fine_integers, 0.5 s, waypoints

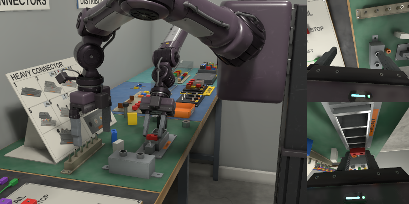R 336 47 58, 0 64 -77, -100 0 1, 39. L 427 287 132, 0 0 -100, -21 -98 0, 110. Base. Camera 11 1108 464, 28 -92 -26, -96 -29 0
33583,4655,5811,-18161,18223,6671,3866,42667,28724,13220,31225,-3360,-4,11000,0,0,0

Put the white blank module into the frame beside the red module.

33641,4463,7411,-18168,18245,6664,4741,42631,27460,13820,31240,-3323,-5,7000,8,-33,3
